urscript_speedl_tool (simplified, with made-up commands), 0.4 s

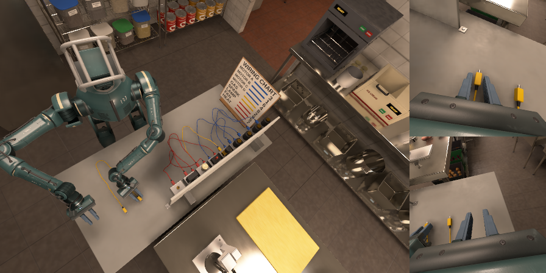R -341 1147 18, 48 68 -56, -76 0 -65, 24. L -152 1251 140, 57 68 -46, -63 0 -78, 24. Base. Camera 1267, 17 90 40, 98 -19 0

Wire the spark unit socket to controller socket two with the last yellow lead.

right: speedl(in_tool([0.000, 0.000, 0.000, 0.00, 0.00, 0.00]), a=5)
right: rq_move(199)
left: speedl(in_tool([0.000, 0.000, 0.001, 0.00, 0.00, 0.00]), a=5)
left: rq_move(255)
set_base([0.000, 0.000, 0.000])
